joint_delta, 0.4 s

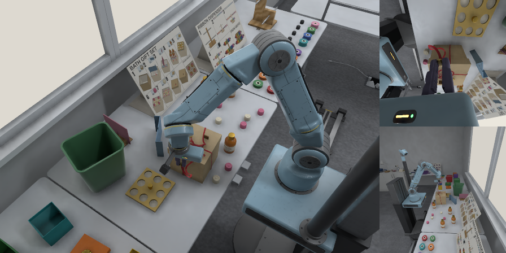R joints -14 26 29 113 -32 54 112, 422 264 254, 0 -1 -100, 96 29 0, 9. Torso joints 583. Base. Camera 101 717 1093, 34 -55 -76, -85 -53 1

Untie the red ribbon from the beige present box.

R479553475534475400600491
